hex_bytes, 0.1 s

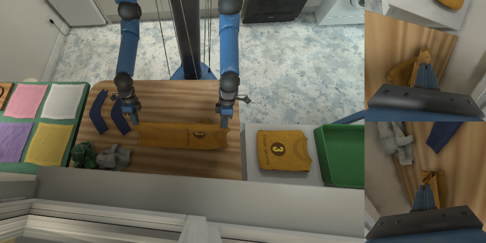R -334 767 266, -4 83 -55, 6 55 83, 4. L 108 767 232, -4 84 -55, -6 -55 -83, 4. Base. Camera 1028, -11 94 32, 99 12 0

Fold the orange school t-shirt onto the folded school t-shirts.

80186E81181A7FE801FFE7FF7928147E7802802FF9800800800
